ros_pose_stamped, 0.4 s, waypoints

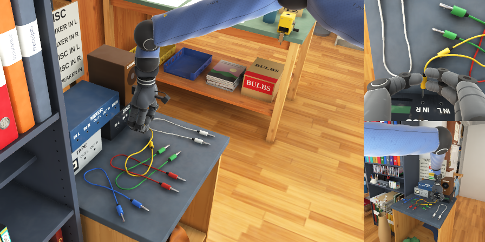R 922 -410 37, 3 0 -100, -1 100 0, 4, tips 0 -15 158, 15 10 160, -15 13 161. Base. Camera 370 527 873, 32 -74 -60, -89 -44 7
pose: {position: {x: 0.9219, y: -0.4095, z: 0.0365}, orientation: {x: -0.004, y: 1.000, z: 0.000, w: 0.016}}
gripper: {position: 0.0040}
thumb: {thumb_x: 0.0000, thumb_y: -0.0149, thumb_z: 0.1584}
index: {index_x: 0.0152, index_y: 0.0098, index_z: 0.1604}
middle: {middle_x: -0.0152, middle_y: 0.0134, middle_z: 0.1607}
base: {forward: 0.0000, left: 0.0000, turn_left: 0.000}

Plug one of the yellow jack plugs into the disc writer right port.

pose: {position: {x: 0.9287, y: -0.4094, z: 0.0349}, orientation: {x: -0.008, y: 1.000, z: -0.003, w: 0.015}}
gripper: {position: 0.0000}
thumb: {thumb_x: 0.0000, thumb_y: 0.0028, thumb_z: 0.1461}
index: {index_x: 0.0152, index_y: -0.0039, index_z: 0.1511}
middle: {middle_x: -0.0152, middle_y: -0.0034, middle_z: 0.1510}
base: {forward: -0.0001, left: 0.0001, turn_left: 0.000}
